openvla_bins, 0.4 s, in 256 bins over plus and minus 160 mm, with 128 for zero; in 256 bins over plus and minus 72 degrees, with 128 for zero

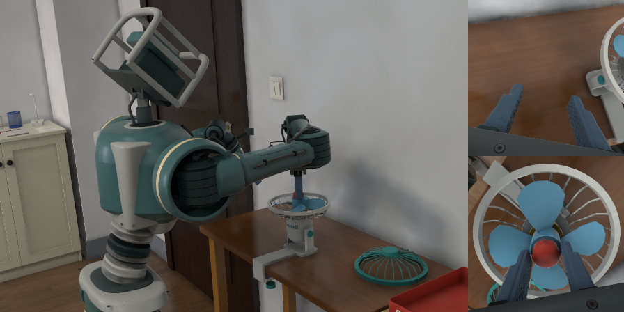R 196 111 1659, 6 97 25, 8 -25 96, 37. L 73 72 1821, 63 74 24, 10 24 -97, 56. Base. Camera 717, -7 -97 -25

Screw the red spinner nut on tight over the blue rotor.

128 128 128 125 81 116 58 128 128 128 128 128 128 129 128 128 128
